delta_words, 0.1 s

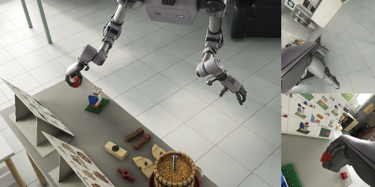R -430 1085 1377, 0 100 -1, -100 0 -6, 26, tips 15 26 124, 22 67 126, 5 67 125, -12 43 56, -28 40 51. L 429 1101 1222, 13 98 15, -83 3 56, 96, tips 15 12 123, 26 -105 124, 5 -106 125, -16 -106 122, -40 -102 103. Base. Camera 1212, -3 65 76, 100 5 0

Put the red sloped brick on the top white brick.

R right 32 up 8 near 10 cw 9 close 15t502523493i499488497m500491497r500499501l500499501 L right 0 tipaway 0 B500500500
